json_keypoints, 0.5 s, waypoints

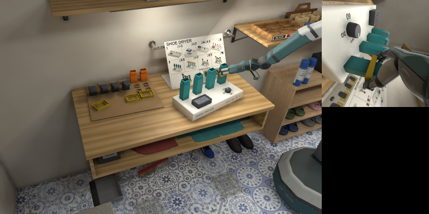R 649 -475 944, 21 -84 -51, 98 16 14, 73, tips 15 2 124, 24 94 125, 6 87 125. Base. Camera 1526 668 1751, -30 -73 -62, -93 37 1
{"arm": {"points": [624.2, -374.5, 1004.4, 603.6, -482.4, 937.2, 695.0, -467.3, 950.0], "thumb": [15.4, 1.8, 124.4], "index": [24.1, 93.8, 125.3], "middle": [6.2, 86.8, 125.2]}, "base": [0.0, 0.0, 0.000]}

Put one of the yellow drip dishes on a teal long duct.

{"arm": {"points": [624.1, -374.4, 944.6, 610.9, -481.2, 878.4, 688.1, -468.2, 889.2], "thumb": [16.2, 5.5, 125.1], "index": [23.5, 88.3, 126.0], "middle": [6.2, 88.0, 125.2]}, "base": [-0.1, 0.0, 0.000]}
